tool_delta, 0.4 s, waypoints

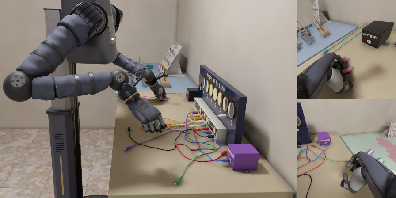R 34 419 977, 24 94 24, 72 0 -70, 10, tips 17 29 107, 18 65 107, 7 43 74, -10 40 66, -21 39 59. L 111 557 1771, 33 94 -10, -26 0 -96, 10, tips 18 -29 106, 18 -65 107, 7 -44 74, -10 -40 66, -22 -39 60. Base. Camera 558, 1 30 96, 100 -2 0

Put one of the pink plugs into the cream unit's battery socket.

R500500500500500500499t499500500i500500500m500500500r500500500l500500499 L500499503500500500495t500495500i501505500m500500500r500500500l500500500
